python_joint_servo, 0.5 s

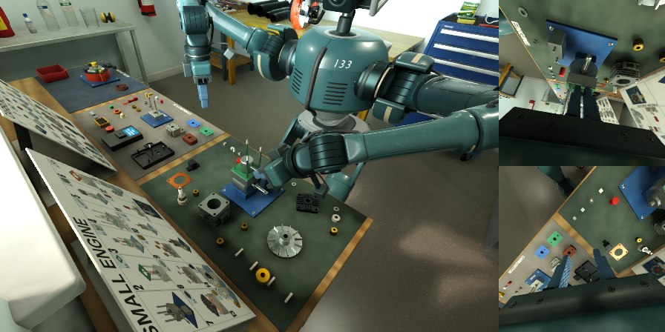R joints 136 55 -117 117 -63 89 88, 373 -232 187, 0 1 -100, 53 85 1, 42. L joints 117 42 -124 106 -32 39 118, 442 54 117, -2 -71 -70, 100 -3 0, 6. Torso joints 264. Base. Camera 791 319 528, -56 -49 -67, -67 74 2
right.servo_j([2.372, 0.960, -2.044, 2.048, -1.092, 1.558, 1.538])
right.gripper.move(0.042)
left.servo_j([2.049, 0.738, -2.169, 1.858, -0.563, 0.688, 2.059])
left.gripper.move(0.006)
torso.move(0.264)
base.move(0.000, 0.000, 0.000)

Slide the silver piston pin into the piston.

left.servo_j([2.048, 0.701, -2.163, 1.854, -0.560, 0.665, 2.081])
left.gripper.move(0.000)
